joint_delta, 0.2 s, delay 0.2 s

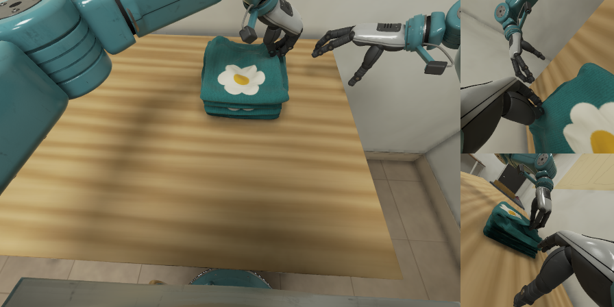R joints 69 36 -29 64 98 -75 -57, 651 -234 879, 12 38 -92, 40 83 39, 96, tips 15 -12 123, 21 106 124, 4 106 125. L joints 102 1 -81 57 79 -57 -24, 661 -77 907, 30 12 -95, -27 96 3, 0, tips 17 -48 121, 21 -57 126, 4 -46 120. Torso joints 185. Base. Camera 190 3 1221, 51 2 -86, 5 -100 0

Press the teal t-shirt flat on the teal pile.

Rt500500500i500500500m500500500 L513514511513508482498500t504471483i498528486m501502499 B500500500
